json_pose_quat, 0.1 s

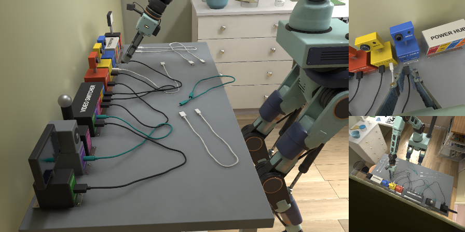R 665 -115 862, 55 0 -84, -1 -100 -1, 18. Base. Camera 516 1093 1313, -2 -86 -51, -100 3 -2
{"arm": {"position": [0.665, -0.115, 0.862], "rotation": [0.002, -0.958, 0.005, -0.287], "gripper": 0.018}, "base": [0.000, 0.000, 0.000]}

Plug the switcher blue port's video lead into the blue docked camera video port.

{"arm": {"position": [0.677, -0.115, 0.849], "rotation": [0.002, -0.957, 0.005, -0.290], "gripper": 0.000}}
